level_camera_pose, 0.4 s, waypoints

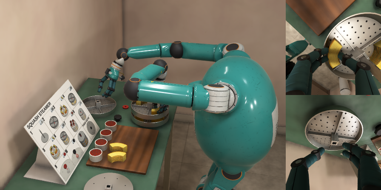R -203 1005 1806, -47 82 -32, 57 0 -82, 45, tips 0 -32 146, 12 31 147, -12 31 147. L 94 1000 1632, 0 100 0, -56 0 83, 21, tips 0 19 145, 12 -19 146, -12 -19 146. Base. Camera 1097, 1 49 87, 100 -2 0
R449751701453582468557500418045t500500500i500500500m500500500 L524750658500600500444500583021t500500500i500500500m500500500 B500500500

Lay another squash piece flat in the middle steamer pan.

R449751701453582468557500418046i500501500m500501500 L524749658500600500444500583023t500502500i500498500m500498500
